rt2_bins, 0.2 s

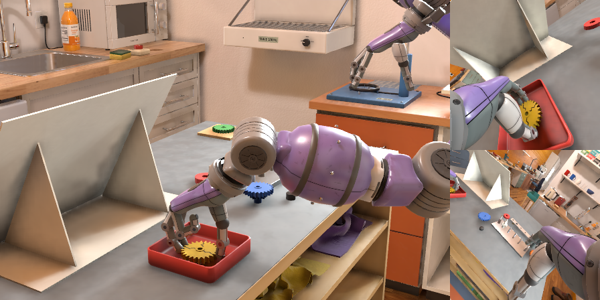R 353 38 215, 0 0 -100, 100 0 0, 96, tips 15 -12 123, 21 106 124, 4 106 125, -13 107 122. L 597 537 21, 0 1 -100, -100 9 0, 57, tips 15 -8 124, 24 -79 125, 7 -80 125, -10 -43 55. Base. Camera 255 1384 489, 31 -90 -31, -95 -32 -1

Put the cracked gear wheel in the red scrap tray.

0 128 128 128 128 128 128 0 128 128 128 128 128 128 128 128 128 128 128 128 128 128 127 128 128 128 107 127 137 128 129 123 128 128 123 129 128 128 128 128 128 128
